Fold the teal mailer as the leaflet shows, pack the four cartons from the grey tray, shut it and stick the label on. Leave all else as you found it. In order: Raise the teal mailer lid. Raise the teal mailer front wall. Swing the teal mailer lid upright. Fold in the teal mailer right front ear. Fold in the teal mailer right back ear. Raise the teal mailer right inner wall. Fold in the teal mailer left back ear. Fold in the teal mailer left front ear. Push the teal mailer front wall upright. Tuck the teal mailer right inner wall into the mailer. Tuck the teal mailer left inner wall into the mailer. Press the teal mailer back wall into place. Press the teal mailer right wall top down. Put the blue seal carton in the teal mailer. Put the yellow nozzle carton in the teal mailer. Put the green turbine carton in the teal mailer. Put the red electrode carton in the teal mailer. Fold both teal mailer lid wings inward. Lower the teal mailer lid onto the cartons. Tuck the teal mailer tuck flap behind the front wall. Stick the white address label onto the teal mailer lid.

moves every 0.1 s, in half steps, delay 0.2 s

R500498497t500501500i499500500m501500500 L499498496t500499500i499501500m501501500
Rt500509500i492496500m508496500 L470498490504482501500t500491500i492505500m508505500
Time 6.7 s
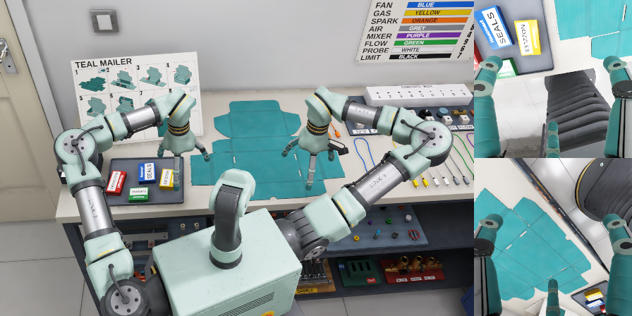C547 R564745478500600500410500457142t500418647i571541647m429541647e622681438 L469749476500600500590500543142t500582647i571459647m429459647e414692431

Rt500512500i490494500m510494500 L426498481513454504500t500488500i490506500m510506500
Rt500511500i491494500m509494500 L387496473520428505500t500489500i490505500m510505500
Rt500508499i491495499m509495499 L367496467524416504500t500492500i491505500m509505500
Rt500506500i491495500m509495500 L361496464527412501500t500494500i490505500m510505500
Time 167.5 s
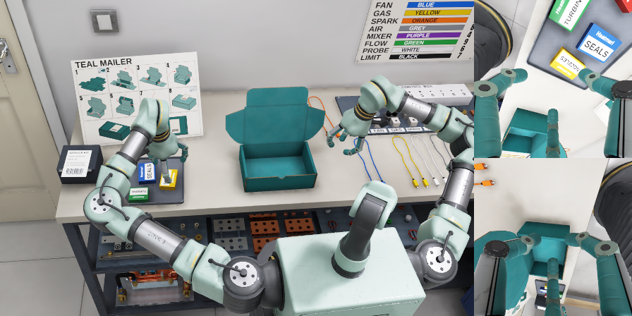C547 R592743499479597513463504407040t500472647i524514647m476514646e665700458 L458756481509599511410503542080t500548646i542476647m458476647e433718410

R565462454507502507500 L445520539497492509500
R565460454507500507500 L444520540497492509500
R565462454507500507500 L444520540497492509500
R565462454506500506500 L445520539497492509500
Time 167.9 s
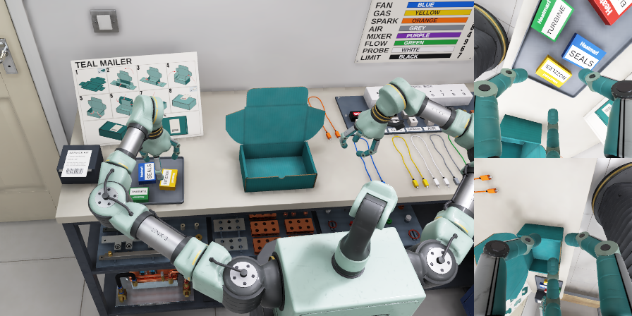C547 R601738493476596517462507408040t500472647i524514647m476514646e675699451 L451759487505599509408501539080t500548646i542476647m458476647e435718414

R560462456506500506500 L447518537497492509500
R544472467 L463512526
hold
hold
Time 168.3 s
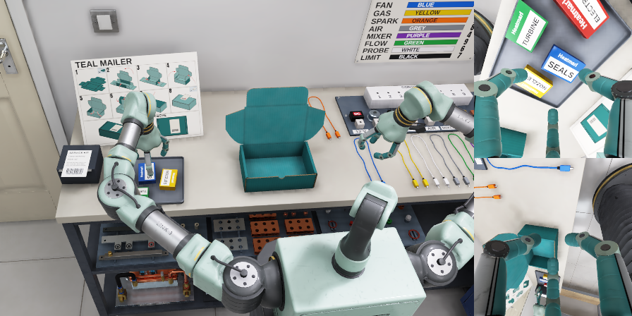C547 R612731485472594521461509408040t500472647i524514647m476514646e686700441 L441763494500600507406498535080t500548646i542476647m458476647e439717420

L499500499
hold
L500498497
hold
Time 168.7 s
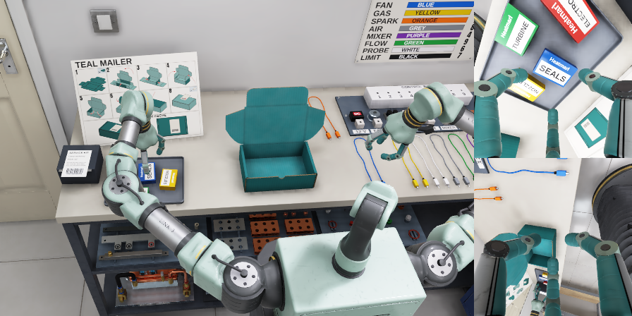C547 R614730483472594521462509408040t500472647i524514647m476514646e688700439 L438764496499600507406497534080t500548646i542476647m458476647e441717422

hold
L500496497
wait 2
L499524496500502500500
L497550497500504500500
L497572497500506500500
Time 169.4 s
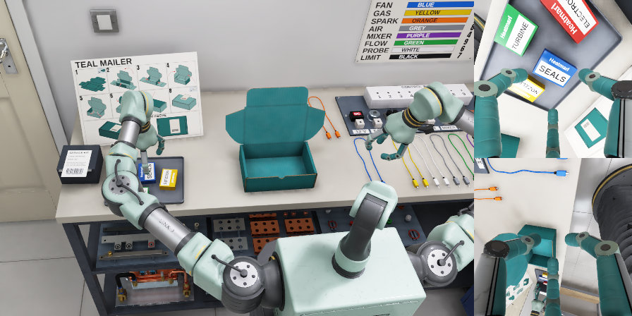C547 R614730483472594521461509408040t500472647i524514647m476514646e688700439 L438764496499600507406497534080t500548646i542476647m458476647e440717422

L497576497
L499568496
L501554496
L501532496
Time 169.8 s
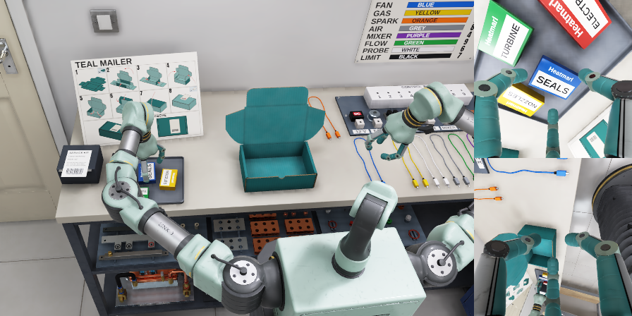C547 R614730483472594521461509408040t500472647i524514647m476514646e688700439 L438775496499600507407497536080t500548646i542476647m458476647e440723421

hold
hold
hold
hold
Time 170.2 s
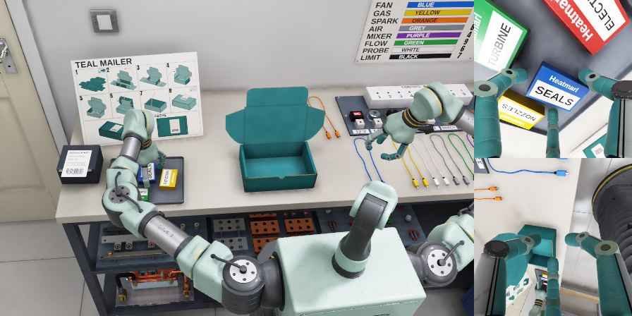C547 R615730483472594521461509408040t500472647i524514647m476514646e688700439 L438781495499600507407497536080t500548646i541476647m458476647e439727421

Lt500492500i493504500m507504500
Lt500488500i490506500m510506500
Lt500488500i490506500m510506500
Lt500489500i490506500m510506500
Lt500498499i497502499m503502499
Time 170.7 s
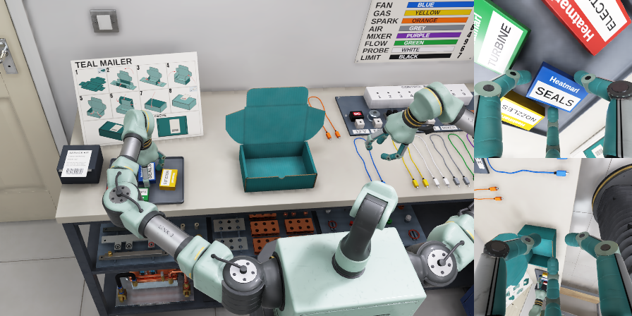C547 R615730483472594521461509408040t500472647i524514647m476514646e688700439 L438781495499600507407497536065t500540647i535480647m465480647e440727421

Lt500495498i492505497m509506497
Lt500490497i487507495m514509495
Li489506496
Lt500487497i490505498m513510496
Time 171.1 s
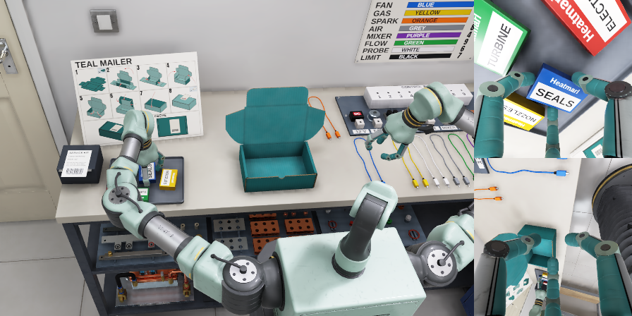C547 R614730483472594521461509408040t500472647i524514647m476514646e688700439 L438781495499600507407497536059t500538646i531482646m467480646e439727421

Lt500487497i494503499m512512496
Lm512514496
Lm511514496
hold
